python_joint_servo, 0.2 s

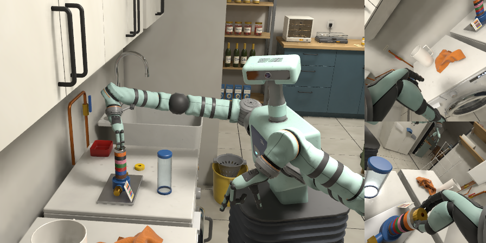R joints 100 36 -53 37 149 -114 -31, 638 -121 199, 0 1 -100, -7 100 1, 23, tips 14 19 105, 21 55 106, 6 54 105. L joints -42 85 87 121 131 -102 52, 337 450 267, 0 0 -100, -100 0 0, 61, tips 13 10 103, 13 -89 104, 5 -37 63. Torso joints 196. Base. Camera 641 1286 832, -16 -92 -36, -99 16 2
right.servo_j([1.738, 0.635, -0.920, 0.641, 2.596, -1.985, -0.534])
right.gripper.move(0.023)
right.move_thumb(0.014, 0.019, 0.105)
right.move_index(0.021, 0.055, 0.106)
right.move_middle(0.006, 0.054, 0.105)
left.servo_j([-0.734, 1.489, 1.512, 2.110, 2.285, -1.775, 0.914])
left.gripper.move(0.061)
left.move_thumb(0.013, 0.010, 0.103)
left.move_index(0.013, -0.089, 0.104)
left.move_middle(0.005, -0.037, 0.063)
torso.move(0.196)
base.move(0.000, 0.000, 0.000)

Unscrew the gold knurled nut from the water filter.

right.servo_j([1.688, 0.648, -0.818, 0.722, 2.477, -1.965, -0.430])
right.gripper.move(0.024)
right.move_thumb(0.014, 0.018, 0.105)
right.move_middle(0.006, 0.055, 0.105)
left.servo_j([-0.735, 1.492, 1.513, 2.112, 2.285, -1.774, 0.918])
left.move_middle(0.005, -0.037, 0.062)
